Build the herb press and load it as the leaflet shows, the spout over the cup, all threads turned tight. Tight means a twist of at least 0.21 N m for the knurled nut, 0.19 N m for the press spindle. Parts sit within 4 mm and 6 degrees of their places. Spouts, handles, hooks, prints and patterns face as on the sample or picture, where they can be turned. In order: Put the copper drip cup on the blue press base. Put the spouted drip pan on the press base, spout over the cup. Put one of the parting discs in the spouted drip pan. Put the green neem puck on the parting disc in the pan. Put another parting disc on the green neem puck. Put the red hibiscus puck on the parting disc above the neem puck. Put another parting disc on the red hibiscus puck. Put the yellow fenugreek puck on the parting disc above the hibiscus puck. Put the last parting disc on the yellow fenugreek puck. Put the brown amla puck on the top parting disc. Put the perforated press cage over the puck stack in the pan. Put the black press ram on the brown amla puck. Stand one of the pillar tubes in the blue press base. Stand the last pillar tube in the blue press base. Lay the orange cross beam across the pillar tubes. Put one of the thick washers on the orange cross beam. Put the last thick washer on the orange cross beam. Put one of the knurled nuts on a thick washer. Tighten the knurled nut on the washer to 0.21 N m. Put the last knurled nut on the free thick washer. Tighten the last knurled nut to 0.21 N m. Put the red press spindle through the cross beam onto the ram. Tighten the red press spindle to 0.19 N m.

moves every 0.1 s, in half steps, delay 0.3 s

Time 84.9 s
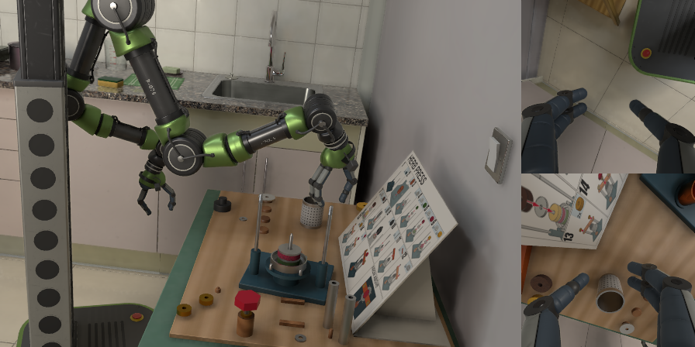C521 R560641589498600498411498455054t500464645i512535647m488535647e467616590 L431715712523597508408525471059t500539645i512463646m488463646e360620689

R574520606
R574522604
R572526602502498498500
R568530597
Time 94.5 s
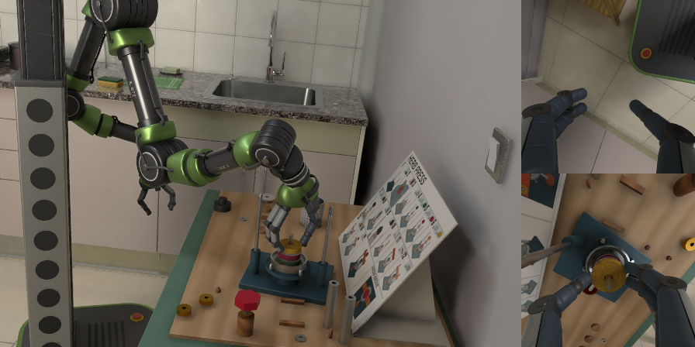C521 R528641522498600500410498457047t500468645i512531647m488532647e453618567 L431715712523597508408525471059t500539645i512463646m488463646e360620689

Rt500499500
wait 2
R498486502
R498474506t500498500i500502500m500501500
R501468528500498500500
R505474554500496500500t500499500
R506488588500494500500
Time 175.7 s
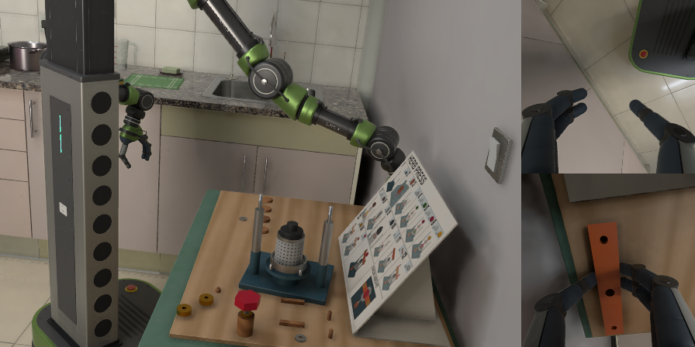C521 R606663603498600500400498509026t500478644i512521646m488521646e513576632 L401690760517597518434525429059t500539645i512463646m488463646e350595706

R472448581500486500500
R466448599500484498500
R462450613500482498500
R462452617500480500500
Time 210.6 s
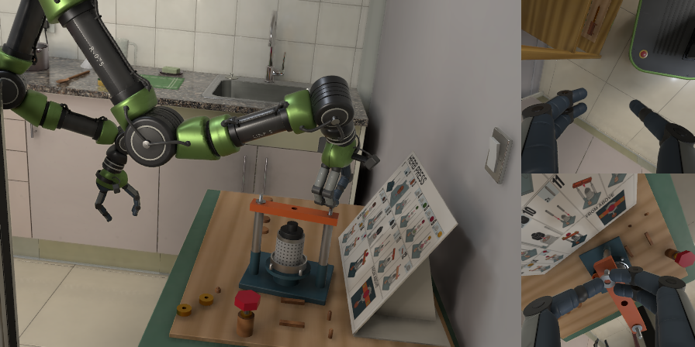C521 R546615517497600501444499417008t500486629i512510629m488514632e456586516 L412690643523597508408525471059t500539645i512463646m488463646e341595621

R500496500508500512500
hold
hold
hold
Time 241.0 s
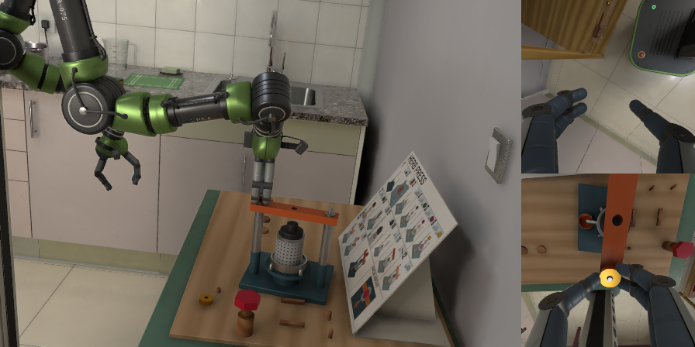C521 R510617527500600500487500401018t500483644i512518646m488518646e423575522 L412665643523597508408525471059t500539645i512463646m488463646e341569621

R498496498500572500500
R498496498500574498500
R498496498500574498500
R496496498500574498500
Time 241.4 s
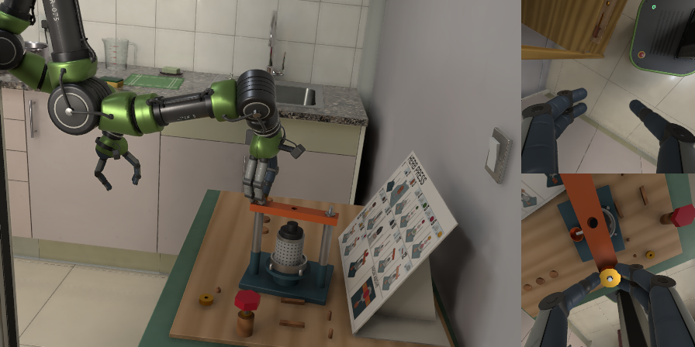C521 R510617527499600500446500416018t500483644i512518646m488518646e416576523 L412665643523597508407524471059t500539645i512463646m488463646e341569621

R496496498500574498500
R496496498500568498500t500520492i500485495m500484494
R496496498500548498500t500507498i500495499m500495499
Rt500499500i500501500m500501500
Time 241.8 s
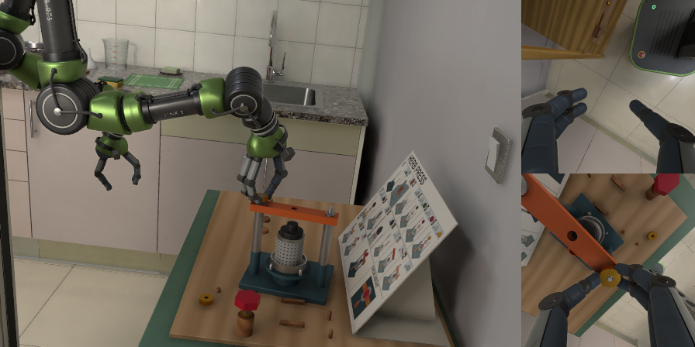C521 R510617527500600500415500447018t500483644i512518646m488518646e410577524 L412665643523597508407524471059t500539645i512463646m488463646e341569621

R496496500500510500500t500498500i500502500m500502500
R498498500t500498500i500504500m500503500
R498498500t500497500i500505500m500504500
Rt500495500i500506500m500505500
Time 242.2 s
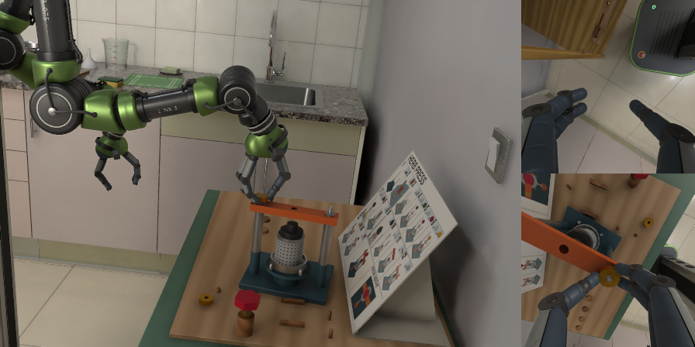C521 R510617527500600500406501466023t500480645i512519646m488520647e408577525 L412665643523597508407525471059t500539645i512463646m488463646e341569621

Rt500495500m500504500
hold
hold
R498498500500494500500
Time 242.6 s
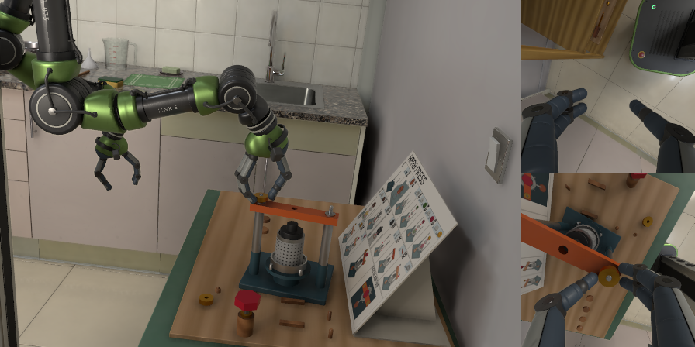C521 R510617527500600500406500466031t500476645i512524646m488524647e408577525 L412665643523597508407525471059t500539645i512463646m488463646e341569621

R498500500500470500500
R498500500500442500500
R498500500500422500500
R498498500500416500500
R498498500500414500500
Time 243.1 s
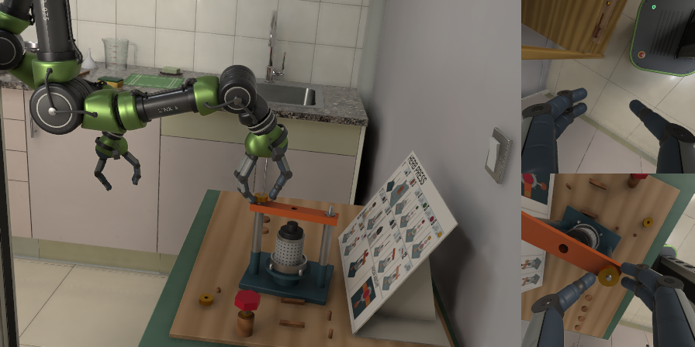C521 R510617527500600500409500458035t500474645i512526646m488525647e410577525 L412665643523597508408525471059t500539645i512463646m488463646e341569621

R498498502500414500500
R498498502502414500500
R498498500502414500500
R498498500500414500500
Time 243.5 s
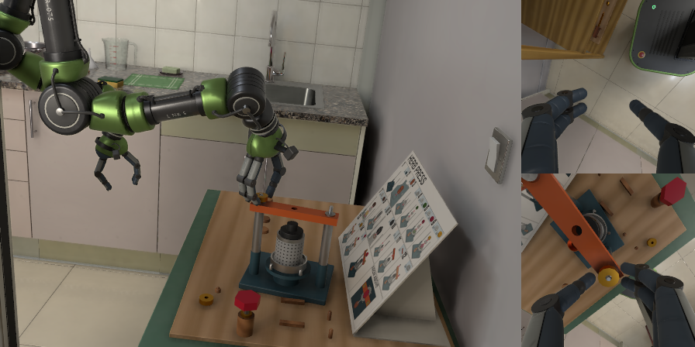C521 R510617527500600500441500419035t500474645i512526646m488525647e416576523 L412665643523597508408525471059t500539645i512463646m488463646e341569621

R496498500500418500500
R496498500500442500500
R498498500
hold
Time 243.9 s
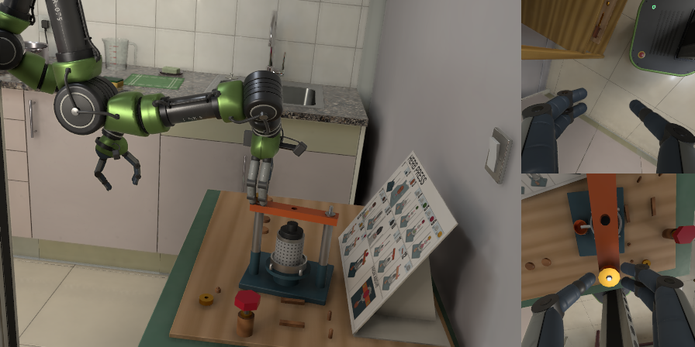C521 R510617527501600500490500401035t500474645i512526646m488525647e424575522 L412665643523597508407525471059t500539645i512463646m488463646e341569621

hold
hold
Rt500508500i500492500m500492500
Rt500502500i500498500m500497500
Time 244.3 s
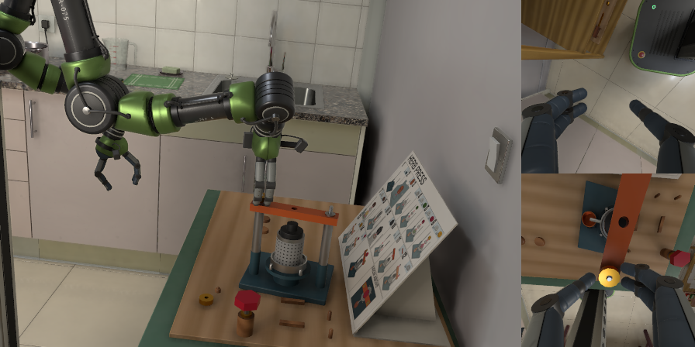C521 R510617527500600500509500400035t500474645i512526646m488525647e426574522 L412665643523597508407525471059t500539645i512463646m488463646e341569621

Rt500513496i500490497m500489497
Rt500504500i500496500m500495500
Ri500500501
Rt500505499i500496499m500496499
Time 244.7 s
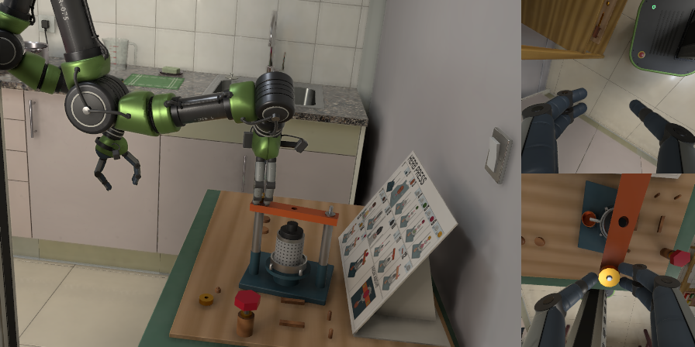C521 R510617527500600500509500400027t500478645i512522646m488521647e426574522 L412665643523597508407525471059t500539645i512463646m488463646e341569621

Rt500518492i500486495m500486495
Rt500529484i500476490m500478489
R498498500500508500500i500477490m500478489
R498498500500522500500t500529485i500475490m500476490
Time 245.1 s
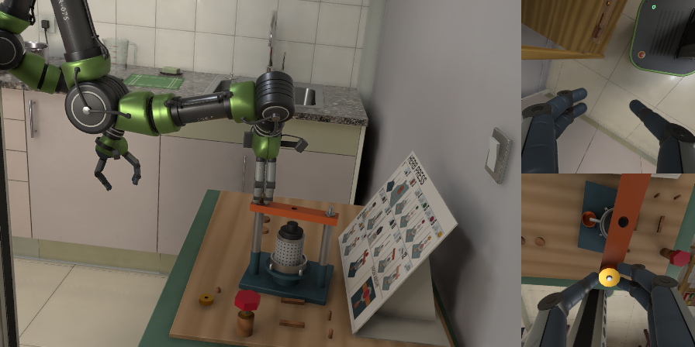C521 R510617527500600500509500400021t500481645i512520646m488518646e427574522 L412665643523597508408525471059t500539645i512463646m488463646e341569621

R498498498500534500500t500528485m500477490
R498496498500542500500
R498498498500544500500
R498498498500546500500
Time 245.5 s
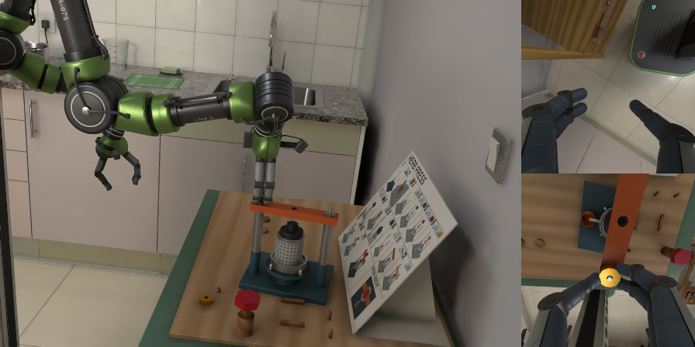C521 R510617527500600500502500400018t500483644i512519646m488517646e425574522 L412665643523597508407524471059t500539645i512463646m488463646e341569621

R498498498502546498500
R498498498502546498500
R498496498500546498500
R498498498500544500500
